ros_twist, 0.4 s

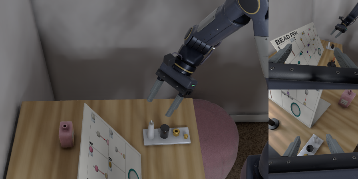R 320 -416 153, 53 39 -75, 60 -80 0, 66. L 408 92 292, 26 -96 -13, -97 -26 0, 110. Camera 485 271 1046, -8 -64 -76, -99 12 0

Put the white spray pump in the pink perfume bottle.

right_twist: {linear: {x: 0.023, y: -0.002, z: -0.060}, angular: {x: -0.01, y: 0.01, z: 0.00}}
right_gripper: {position: 0.026}
left_twist: {linear: {x: -0.001, y: 0.001, z: 0.000}, angular: {x: 0.00, y: 0.00, z: 0.00}}
left_gripper: {position: 0.110}
